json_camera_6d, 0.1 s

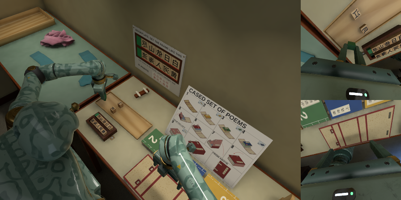R 64 279 784, -2 65 76, 68 56 -46, 110. L -265 -25 1185, -1 64 77, -6 77 -64, 22. Base. Camera 994, 1 -64 -77
{"right": {"position": [0.064, 0.279, 0.784], "rotation": [0.729, -0.511, 0.455, 0.684, 0.563, -0.464], "gripper": 0.110}, "left": {"position": [-0.265, -0.025, 1.185], "rotation": [0.998, 0.052, -0.035, -0.062, 0.766, -0.640], "gripper": 0.022}, "base": [0.000, 0.000, 0.000]}

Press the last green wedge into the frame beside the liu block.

{"right": {"position": [0.064, 0.279, 0.784], "rotation": [0.729, -0.512, 0.454, 0.684, 0.562, -0.464], "gripper": 0.110}, "left": {"position": [-0.300, 0.020, 1.145], "rotation": [0.898, 0.343, -0.275, -0.439, 0.680, -0.587], "gripper": 0.013}, "base": [0.000, 0.000, 0.000]}
